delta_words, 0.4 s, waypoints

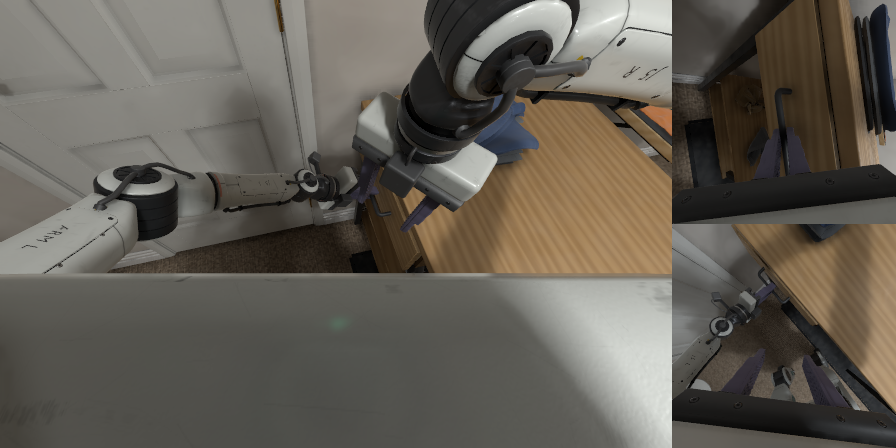R 78 332 197, -4 99 12, 80 10 -59, 69. L 107 622 424, 71 61 35, 60 -79 15, 12. Base. Head 0 63. Camera 1320, 0 89 46, 100 0 0

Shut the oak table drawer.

R right 1 down 1 away 1 tipaway 0 L right 18 down 1 away 4 tipaway 0 close 6 E500500
